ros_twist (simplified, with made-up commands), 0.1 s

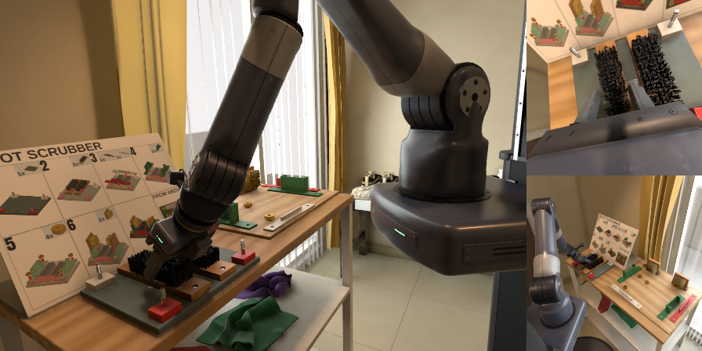R 578 37 52, 51 -38 -77, -59 -80 0, 56. Base. Camera 417 587 314, -4 -98 -20, -100 5 -6

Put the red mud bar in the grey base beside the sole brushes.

twist: {linear: {x: -0.130, y: -0.016, z: 0.180}, angular: {x: 0.00, y: 0.00, z: 0.00}}
gripper: {position: 0.052}
cmd_vel: {linear: {x: 0.000, y: 0.000}, angular: {z: 0.00}}
